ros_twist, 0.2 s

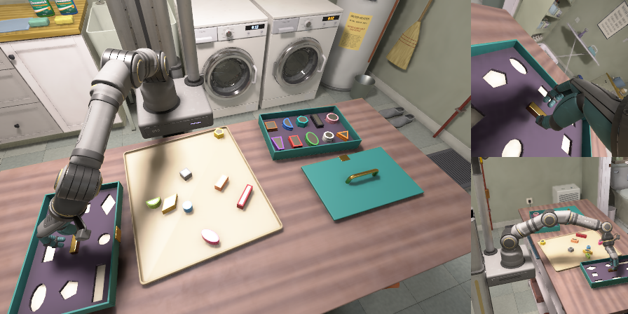R 581 -269 913, 0 0 -100, -6 -100 0, 27, tips 13 19 104, 20 59 105, 6 59 105. Base. Camera 901 40 1478, -61 21 -76, 30 95 2

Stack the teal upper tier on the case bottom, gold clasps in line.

twist: {linear: {x: 0.000, y: 0.000, z: 0.000}, angular: {x: 0.00, y: 0.00, z: 0.00}}
gripper: {position: 0.027}
thumb: {thumb_x: 0.000, thumb_y: 0.000, thumb_z: 0.000}
index: {index_x: 0.000, index_y: 0.000, index_z: 0.000}
middle: {middle_x: 0.000, middle_y: 0.000, middle_z: 0.000}
cmd_vel: {linear: {x: 0.000, y: 0.000}, angular: {z: 0.00}}
